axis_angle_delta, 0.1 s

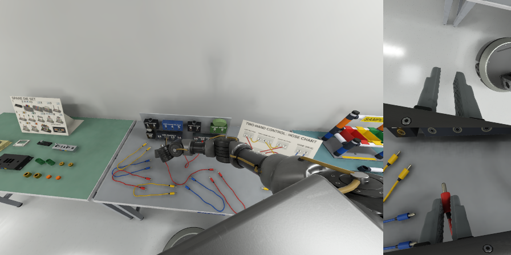R 639 -29 87, 62 5 -78, -9 -99 -14, 11. L 330 583 341, 22 -12 -97, -48 -88 0, 20. Base. Head -21 46. Camera 125 -29 812, 65 -26 -72, -37 -93 0

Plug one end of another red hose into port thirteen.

right position: 0.7 -1.9 0.0; rotation: 0.29 -0.12 -0.95 9.5; gripper: 0.1
left position: 0.0 0.0 0.0
base: 0.0 0.0 0.0
